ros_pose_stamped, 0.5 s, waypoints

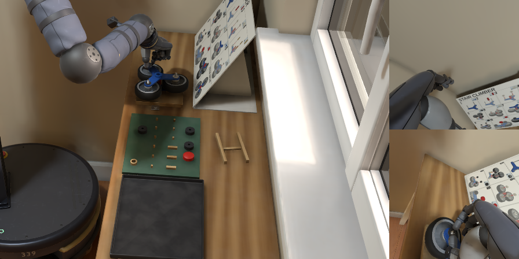R 430 -108 822, 1 2 -100, 64 77 2, 4, tips 18 32 107, 18 59 108, 7 44 67, -10 41 60, -22 41 54. L 610 -23 1313, 0 0 -100, -100 0 0, 96, tips 15 12 123, 21 -106 124, 4 -106 125, -13 -107 122, -28 -104 102. Camera 111 -1605 1815, 24 74 -63, 97 -24 8
right_pose: {position: {x: 0.4298, y: -0.1081, z: 0.8224}, orientation: {x: 0.339, y: 0.941, z: 0.013, w: 0.002}}
right_gripper: {position: 0.0039}
right_thumb: {thumb_x: 0.0175, thumb_y: 0.0325, thumb_z: 0.1066}
right_index: {index_x: 0.0184, index_y: 0.0591, index_z: 0.1083}
right_middle: {middle_x: 0.0066, middle_y: 0.0436, middle_z: 0.0670}
right_ring: {ring_x: -0.0098, ring_y: 0.0414, ring_z: 0.0602}
right_little: {little_x: -0.0216, little_y: 0.0406, little_z: 0.0544}
left_pose: {position: {x: 0.6102, y: -0.0232, z: 1.3126}, orientation: {x: 0.707, y: -0.707, z: -0.001, w: 0.000}}
left_gripper: {position: 0.0960}
left_thumb: {thumb_x: 0.0150, thumb_y: 0.0120, thumb_z: 0.1231}
left_index: {index_x: 0.0211, index_y: -0.1057, index_z: 0.1242}
left_middle: {middle_x: 0.0040, middle_y: -0.1062, middle_z: 0.1253}
left_ring: {ring_x: -0.0125, ring_y: -0.1069, ring_z: 0.1215}
left_little: {little_x: -0.0281, little_y: -0.1044, little_z: 0.1022}

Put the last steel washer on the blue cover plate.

right_pose: {position: {x: 0.4299, y: -0.1083, z: 0.8162}, orientation: {x: 0.340, y: 0.940, z: 0.012, w: 0.002}}
right_gripper: {position: 0.0011}
right_thumb: {thumb_x: 0.0170, thumb_y: 0.0336, thumb_z: 0.1054}
right_index: {index_x: 0.0192, index_y: 0.0556, index_z: 0.1063}
right_middle: {middle_x: 0.0066, middle_y: 0.0436, middle_z: 0.0669}
right_ring: {ring_x: -0.0100, ring_y: 0.0410, ring_z: 0.0599}
right_little: {little_x: -0.0209, little_y: 0.0405, little_z: 0.0536}
left_pose: {position: {x: 0.6103, y: -0.0231, z: 1.3126}, orientation: {x: 0.707, y: -0.707, z: -0.001, w: 0.000}}
